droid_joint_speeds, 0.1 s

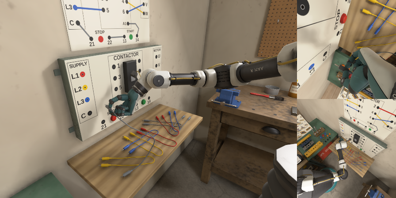R joints 2 66 98 74 -45 157, 543 -496 245, 92 38 -6, 1 -17 -98, 1, tips 18 35 106, 19 56 108, 6 45 63, -10 43 56, -22 42 51. Torso joints 448. Base. Camera 471 105 549, -14 -90 -41, -99 16 -2

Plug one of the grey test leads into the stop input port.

[0.04, -0.49, -0.51, 0.21, 0.15, -0.45, 1.00, 0.000, 0.000, 0.000, 0.000, 0.000, 0.000, 0.000, 0.000, 0.000, 0.000, 0.000, 0.000, 0.000, 0.000, 0.000, 0.000, 0.000, 0.000, 0.00]
